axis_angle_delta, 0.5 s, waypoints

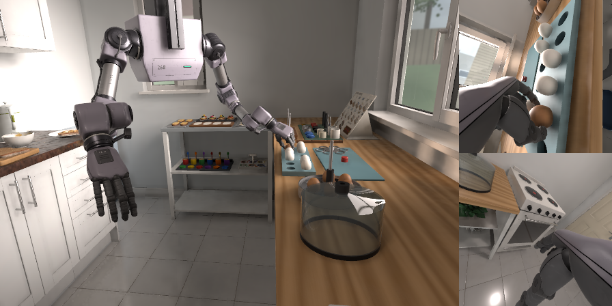R 592 -424 986, 0 0 -100, 100 0 0, 96, tips 15 -12 123, 26 105 124, 5 106 125, -16 106 122, -40 102 103. L 289 496 898, -1 50 -87, -99 -13 -7, 23, tips 14 -20 124, 23 -71 125, 5 -43 72, -11 -40 63, -27 -37 57. Base. Camera 1246 -578 1276, -78 57 -27, 60 80 -4

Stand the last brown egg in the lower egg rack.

right position: 0.0 0.0 0.0
left position: 1.6 -1.0 5.2; rotation: 0.11 -0.01 -0.99 6.5; gripper: 0.8; thumb: 0.2 -1.5 -0.3; index: -0.1 1.3 -0.3; middle: 0.0 0.0 -0.5; ring: 0.0 -0.1 -0.5; little: 0.0 0.0 -0.3
base: 0.0 0.0 0.0
